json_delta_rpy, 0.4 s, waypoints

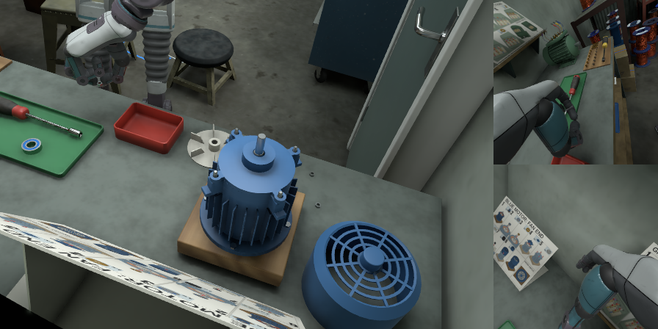R 682 -70 365, 0 0 -100, 100 0 0, 119, tips 21 -14 152, 30 130 154, 6 130 155. L 421 63 73, 1 1 -100, -32 95 0, 0, tips 25 -46 133, 28 -70 136, 9 -56 78. Base. Camera 1102 328 621, -68 6 -73, -4 99 12

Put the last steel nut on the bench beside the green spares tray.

{"right": {"position": {"x": 0.2, "y": -0.3, "z": -0.5}, "rotation": {"roll": 0.1, "pitch": 0.0, "yaw": 0.0}}, "left": {"position": {"x": -20.3, "y": -19.2, "z": -64.1}, "rotation": {"roll": 0.0, "pitch": 0.4, "yaw": -13.3}, "thumb": {"thumb_x": 1.4, "thumb_y": -8.2, "thumb_z": -4.1}, "index": {"index_x": 1.1, "index_y": 7.4, "index_z": -5.0}, "middle": {"middle_x": 0.0, "middle_y": 0.0, "middle_z": -0.1}}}
